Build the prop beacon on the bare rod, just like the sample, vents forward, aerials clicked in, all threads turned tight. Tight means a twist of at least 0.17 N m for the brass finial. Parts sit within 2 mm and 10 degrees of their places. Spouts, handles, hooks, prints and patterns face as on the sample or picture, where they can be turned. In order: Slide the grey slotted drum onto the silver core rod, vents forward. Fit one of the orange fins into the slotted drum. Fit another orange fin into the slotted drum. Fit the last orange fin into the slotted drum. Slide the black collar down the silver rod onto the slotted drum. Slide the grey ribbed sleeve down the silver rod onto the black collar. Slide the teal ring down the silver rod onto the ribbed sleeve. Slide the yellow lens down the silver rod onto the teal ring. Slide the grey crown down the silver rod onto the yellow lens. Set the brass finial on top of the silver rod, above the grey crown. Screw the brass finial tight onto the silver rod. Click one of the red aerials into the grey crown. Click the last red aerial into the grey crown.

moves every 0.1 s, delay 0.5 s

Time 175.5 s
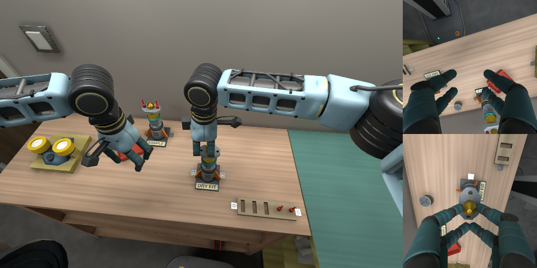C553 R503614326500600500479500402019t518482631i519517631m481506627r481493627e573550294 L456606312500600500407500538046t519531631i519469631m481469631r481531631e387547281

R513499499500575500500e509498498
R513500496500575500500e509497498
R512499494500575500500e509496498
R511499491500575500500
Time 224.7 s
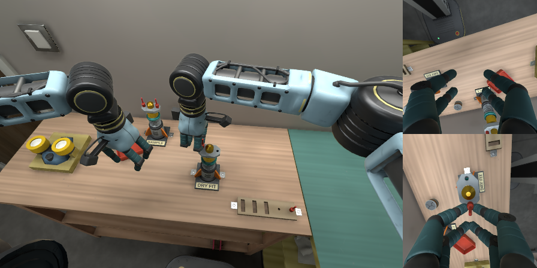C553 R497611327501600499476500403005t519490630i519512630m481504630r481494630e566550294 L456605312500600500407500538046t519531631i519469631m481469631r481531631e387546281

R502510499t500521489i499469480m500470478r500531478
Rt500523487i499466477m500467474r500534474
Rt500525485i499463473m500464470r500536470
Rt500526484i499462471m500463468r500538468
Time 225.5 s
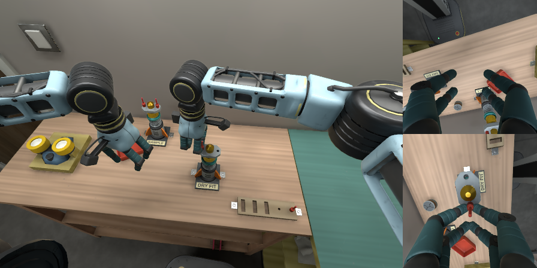C553 R497614327501600500476500403004t518491630i519511629m481504630r481494630e565551295 L456605312500600500407500538046t519531631i519469631m481469631r481531631e387546281

R503506498i499462471
R503508498i499462471
R503509499i499462471
Rt501527483i500463472
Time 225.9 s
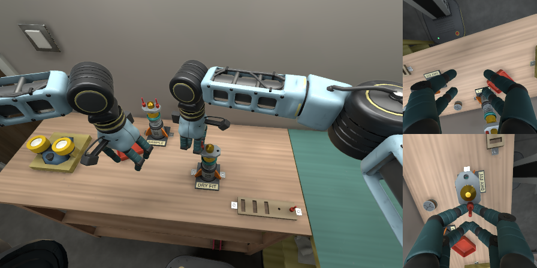C553 R497614327502600500476500403004t518491630i519511629m481504630r481494630e565551295 L456605312500600500407500538046t519531631i519469631m481469631r481531631e387546281

R503509499
hold
hold
R503509498
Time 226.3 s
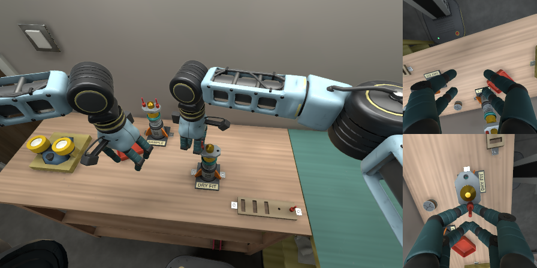C553 R497614328502600500476500403003t518491629i519511629m481504630r481494630e565552295 L456605312500600500407500538046t519531631i519469631m481469631r481531631e387546281

R503510498
R503511498
R503513498
R503514498
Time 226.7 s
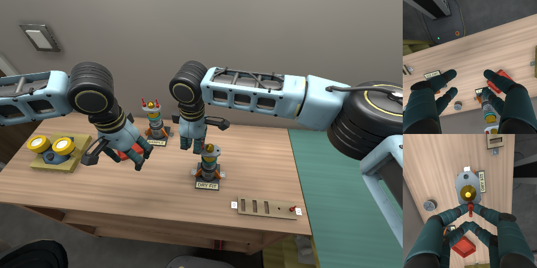C553 R497614328502600500476500403003t518492629i519511629m481504630r481494630e565552295 L456605312500600500407500538046t519531631i519469631m481469631r481531631e387546282

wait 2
R503510499
R503507499
R503503499
R503500498
R503497498
R503495498
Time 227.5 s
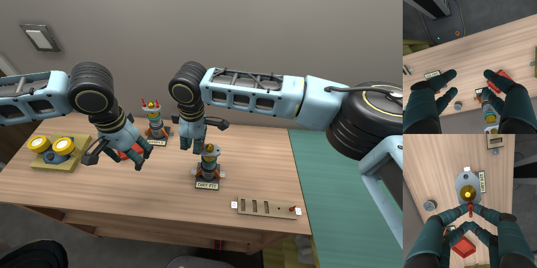C553 R497614328503600500476500403003t518492629i519511629m481504630r481494630e565552295 L456605312500600500407500538046t519531631i519469631m481469631r481531631e387546282

hold
hold
hold
Rt500521488i500468480m500468476r500532476
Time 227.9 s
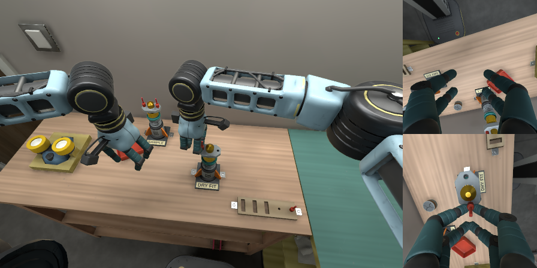C553 R497614327502600499476500403003t519492629i519511629m481504630r481494630e565551295 L456605312500600500407500538046t519531631i519469631m481469631r481531631e387546281

Rm500469477r500532477
Rt500523486i500465476m500466472r500535472
Rt500519491i500470483m500471480r500529480
Rt500513494i500478490m500479487r500521487
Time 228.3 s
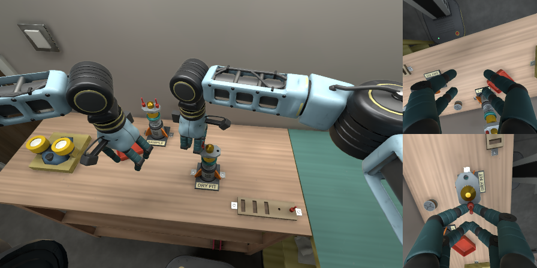C553 R497613327501600500476500403003t519492629i519511629m481504630r481494630e566551294 L456605312500600500407500538046t519531631i519469631m481469631r481531631e387546281

Rt500512495i500481491m500482489r500519489
Ri500481491
Rt500506498i500490496m500490495r500510495
Rt500501500i500499500m500499500r500501500
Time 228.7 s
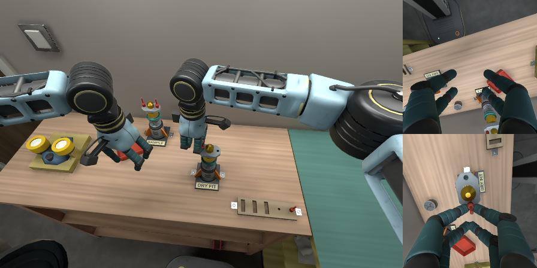C553 R497613327501600500476500403004t518492629i519512629m481504630r481494630e566551294 L456605312500600500407500538046t519531631i519469631m481469631r481531631e387546281

Rt500498500i500502500m500502500r500498500
Rt500496500i500504500m500504500r500496500
hold
hold
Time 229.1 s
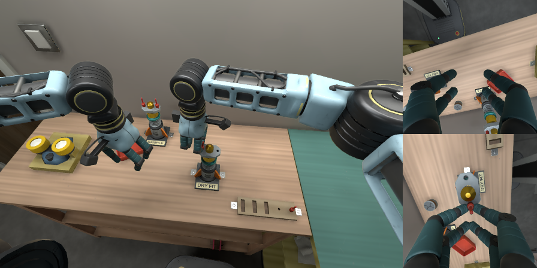C553 R497613327501600500476500403005t518491630i519512630m481504630r481494630e566551294 L456605312500600500407500538046t519531631i519469631m481469631r481531631e387546281

Rm500507500r500495500
Rt500498500i500499500m500507500r500495500
R501498499t500498501i500499501m500507501e499497501
R501494498i500500501e499494500
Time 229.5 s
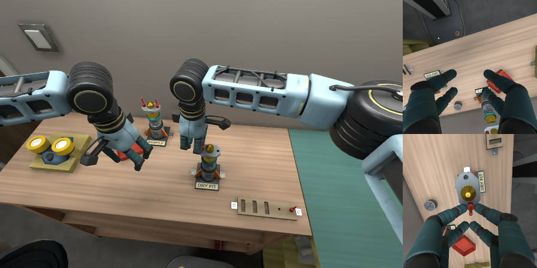C553 R497613327501600500476500403013t518487630i519516630m481508630r481490631e566551294 L456605312500600500407500538046t519531631i519469631m481469631r481531631e387546281

R502492498t500499501r500498501
R502491497500500501500m500501500
R502493497r500499500
R501495498
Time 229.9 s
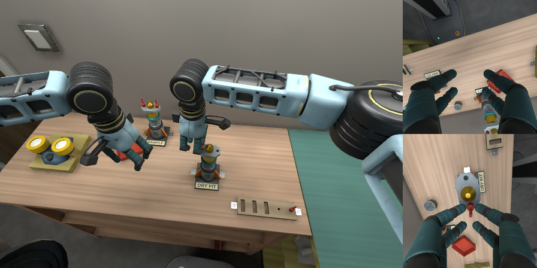C553 R497613327501600500476500403015t518485631i519516631m481515631r481485631e566551294 L456605312500600500407500538046t519531631i519469631m481469631r481531631e387546281

hold
hold
hold
hold
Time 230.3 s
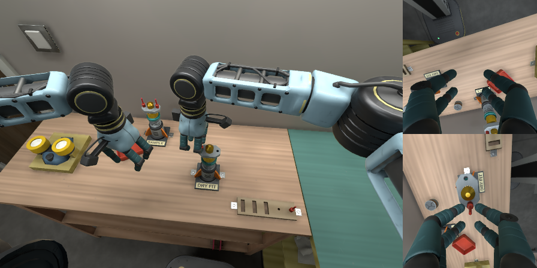C553 R497610327501600500476500403016t518484631i519516631m481516631r481483631e566549294 L456606312500600500407500538046t519531631i519469631m481469631r481531631e387546281

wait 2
Rt500506500i500495500m500495500r500504500
hold
Rt501506500i500495500m500495500r500504500
Rt501506499i500495500m500495500r500504500
Rt500506500i500495500m500495500r500504500
Ri500495500m500495500r500504500
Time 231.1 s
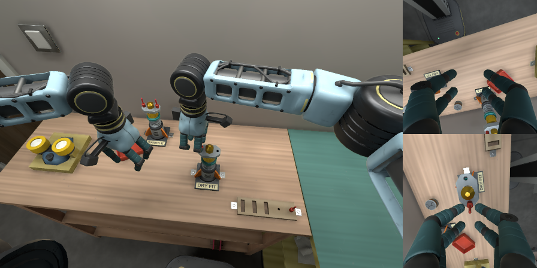C553 R497610327500600499476500403014t518485631i519516631m481516631r481484631e566549294 L456606312500600500407500538046t519531631i519469631m481469631r481531631e387546281

Rt500499500i500500499m500495500r500504500
Rt500499499i500500499r500504500
Rr500504500
Rt500509497i500489496m500491496r500508496
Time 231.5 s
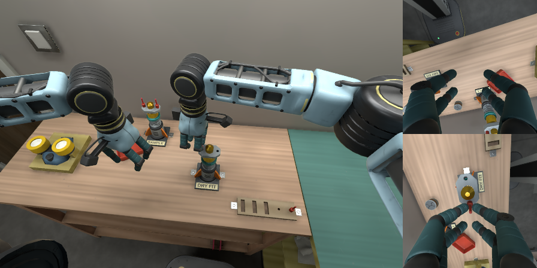C553 R497610327500600499476500403002t519492631i519511631m481510631r481489631e566549294 L456606312500600500407500538046t519531631i519469631m481469631r481531631e387546281

Rt500520490i500472485m500475484r500524485
Rt500528482i500461471m500463469r500536471
Rt500529480i500459467m500461466r500538468
Ri500459466
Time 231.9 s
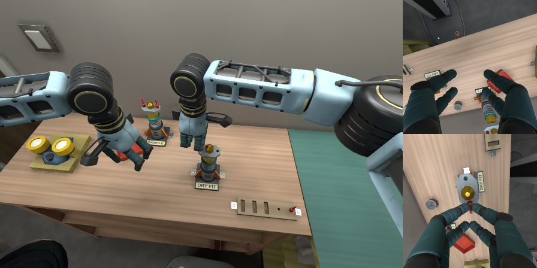C553 R497610327500600499476500403003t519491631i519511631m481506632r481492631e566549294 L456606312500600500407500538046t519531631i519469631m481469631r481531631e387546281

Rt500524484i500462471m500465471r500534473
Ri500463472m500466472r500533474
R500501498t500519489i500470480m500472480r500526482
R500503498501500500500t500514493i500477487m500479487r500520488
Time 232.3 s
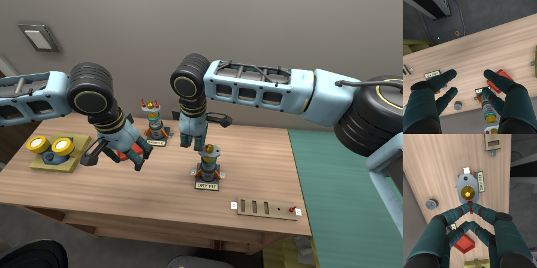C553 R497610327500600499476500403000t519495630i519509631m481504630r481495630e566549294 L456606312500600500407500538046t519531631i519469631m481469631r481531631e386546281

R499505498m500478486
R499507499t500513493i500478487m500477485r500522486
R499509499t499514493i500476486m500476485r500523486
R499511499t499514492i500475484m500475483r500524484
